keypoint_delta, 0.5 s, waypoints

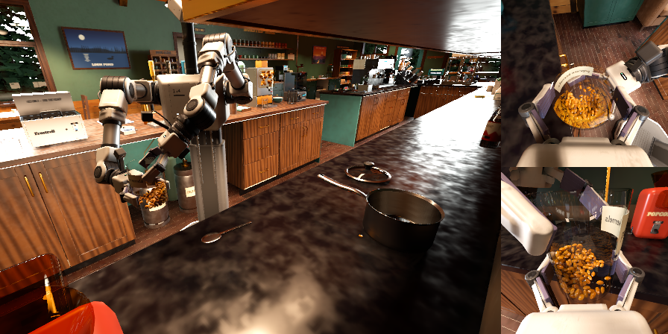R -273 311 571, 84 4 -54, -54 0 -84, 88. L -288 251 574, -69 64 -34, -46 -1 89, 96. Camera 434, -1 39 92, 100 2 0

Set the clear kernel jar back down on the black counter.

R500500500495499492506499509 L498503499507500483491499514
